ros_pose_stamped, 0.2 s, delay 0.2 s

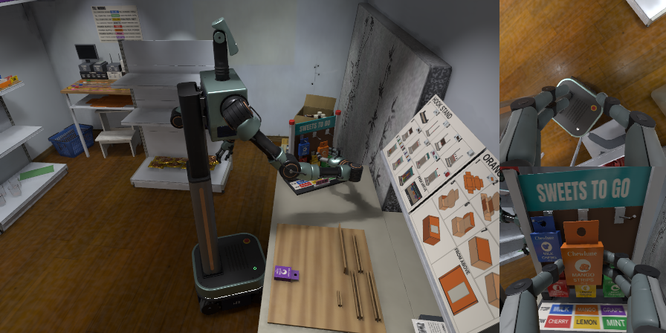R 535 -102 1015, -19 98 -7, 98 19 1, 50, tips 0 -33 145, 12 34 146, -12 34 147. L 53 293 822, -34 14 -93, 82 52 -22, 39, tips 0 29 146, 12 -28 146, -12 -28 147. Base. Camera -141 -1417 1878, 17 82 -55, 97 -23 -3
right_pose: {position: {x: 0.5352, y: -0.1023, z: 1.0148}, orientation: {x: -0.463, y: -0.568, z: -0.434, w: 0.524}}
right_gripper: {position: 0.0501}
right_thumb: {thumb_x: 0.0000, thumb_y: -0.0334, thumb_z: 0.1452}
right_index: {index_x: 0.0115, index_y: 0.0338, index_z: 0.1463}
right_middle: {middle_x: -0.0115, middle_y: 0.0337, middle_z: 0.1466}
left_pose: {position: {x: 0.0534, y: 0.2926, z: 0.8215}, orientation: {x: -0.487, y: -0.853, z: 0.023, w: 0.185}}
left_gripper: {position: 0.0395}
left_thumb: {thumb_x: 0.0000, thumb_y: 0.0287, thumb_z: 0.1457}
left_index: {index_x: 0.0115, index_y: -0.0276, index_z: 0.1462}
left_middle: {middle_x: -0.0115, middle_y: -0.0282, middle_z: 0.1468}
base: {forward: 0.0000, left: 0.0000, turn_left: 0.000}

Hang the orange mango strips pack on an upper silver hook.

right_pose: {position: {x: 0.5294, y: -0.0800, z: 1.0278}, orientation: {x: -0.471, y: -0.566, z: -0.435, w: 0.518}}
right_gripper: {position: 0.0352}
right_thumb: {thumb_x: 0.0000, thumb_y: -0.0163, thumb_z: 0.1414}
right_index: {index_x: 0.0115, index_y: 0.0201, index_z: 0.1435}
right_middle: {middle_x: -0.0115, middle_y: 0.0199, middle_z: 0.1437}
left_pose: {position: {x: 0.0535, y: 0.2925, z: 0.8214}, orientation: {x: -0.487, y: -0.853, z: 0.023, w: 0.185}}
left_gripper: {position: 0.0396}
left_index: {index_x: 0.0115, index_y: -0.0280, index_z: 0.1462}
left_middle: {middle_x: -0.0115, middle_y: -0.0281, middle_z: 0.1469}
base: {forward: -0.0002, left: -0.0002, turn_left: 0.000}
